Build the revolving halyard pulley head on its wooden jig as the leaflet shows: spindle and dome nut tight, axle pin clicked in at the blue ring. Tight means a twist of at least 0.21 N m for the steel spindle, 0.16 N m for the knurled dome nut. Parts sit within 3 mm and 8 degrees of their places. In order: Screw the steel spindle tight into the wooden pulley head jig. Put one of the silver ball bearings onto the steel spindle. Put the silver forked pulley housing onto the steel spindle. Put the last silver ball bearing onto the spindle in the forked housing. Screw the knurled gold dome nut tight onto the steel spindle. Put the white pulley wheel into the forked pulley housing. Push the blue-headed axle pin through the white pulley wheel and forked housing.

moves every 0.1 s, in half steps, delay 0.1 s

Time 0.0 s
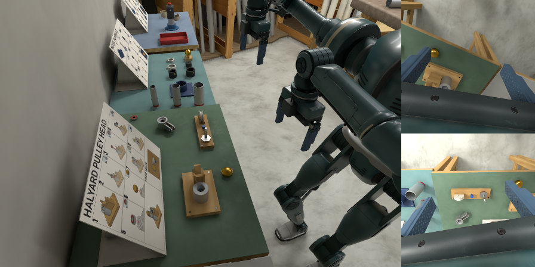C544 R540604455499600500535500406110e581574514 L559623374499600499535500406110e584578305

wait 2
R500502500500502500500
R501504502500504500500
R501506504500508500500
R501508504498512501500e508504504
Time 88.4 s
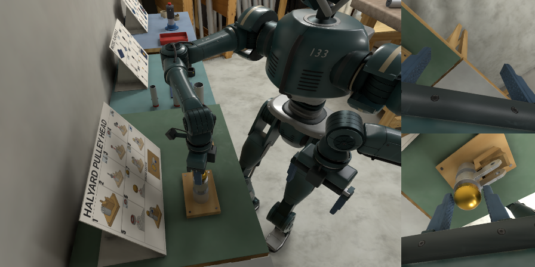C544 R495653363500600500499500600047e476595435 L564637335500600500565500424110e635589313

R500498500500390500500
R500500500500388500500
R500500500500388500500
R500500500499388498500
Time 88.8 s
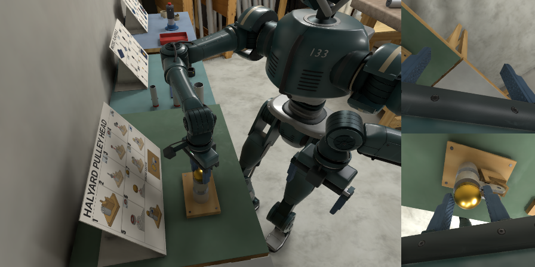C544 R495653363500600500419500558047e476594435 L564637335500600500565500424110e635589313

R500500500501390497500
R500500500500390500500
R500500500500390500500
R500500500500390500500
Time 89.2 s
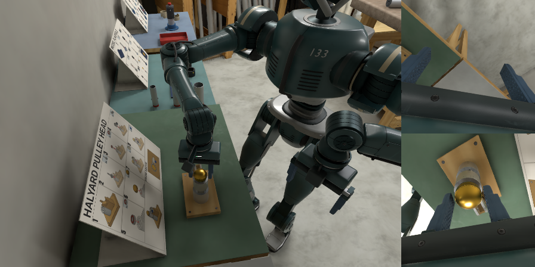C544 R495653363500600500401500490047e476594435 L564637335500600500565500424110e635589313

R500500500499388498500
R500500500499388498500
R500500500500390500500
R500500500500390500500
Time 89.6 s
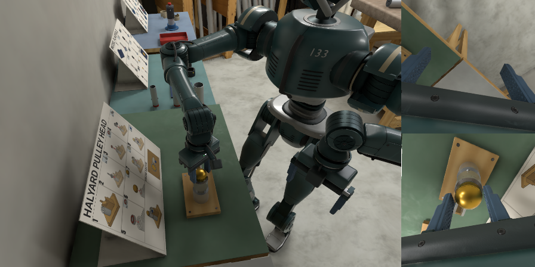C544 R495653363500600500441500419047e476594435 L564637335500600500565500424110e635589313

R500500500502388499500
R500500500501388497500
R500500500499388498500
R500500500499388498500
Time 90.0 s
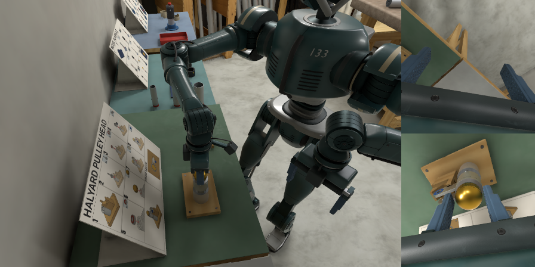C544 R495653363500600500531500405047e476594435 L564637335500600500565500424110e635589313

R500500500500390500500
R500500500500390500500
R500500500500388500500
R500500500500390500500
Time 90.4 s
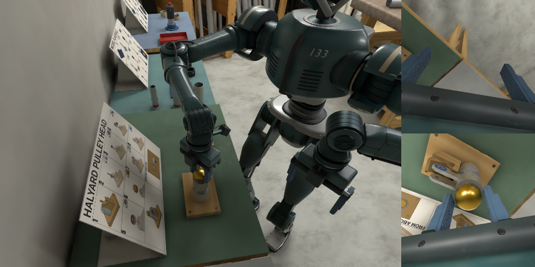C544 R495653363500600500586500449047e476594435 L564637335500600500565500424110e635589313

R499500498500390500500
R500500500502406499500
R500500500502448499500
hold
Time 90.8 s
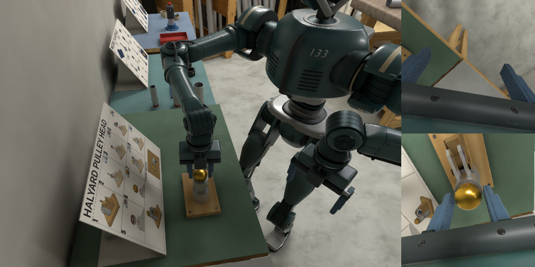C544 R495653363500600500599500512047e476594435 L564637335500600500565500424110e635589313

hold
R500500500500500500460
R500500500500500500460
R500500500500502500460
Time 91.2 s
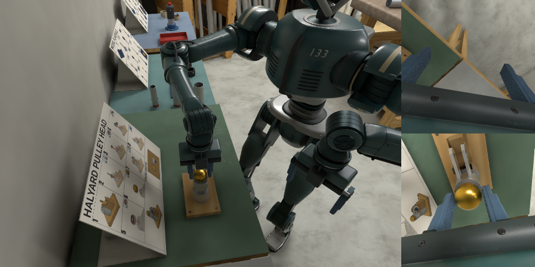C544 R495653363500600500599500512039e476594435 L564637335500600500565500424110e635589313

R502500499500502500490
R502500499500518500490
R500500500498560501490
R500500500498596501500
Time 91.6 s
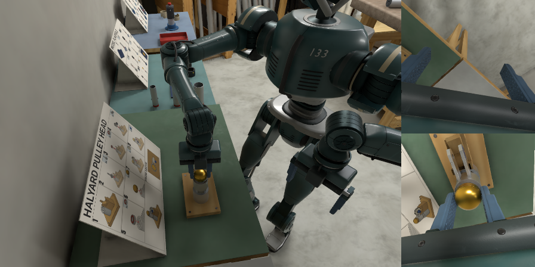C544 R495653363500600500600500491038e476594435 L564637335500600500565500424110e635589313

R500500500500608500500
R500500500500610500500
R500500500501612502500
R500500500501612502500e500494500
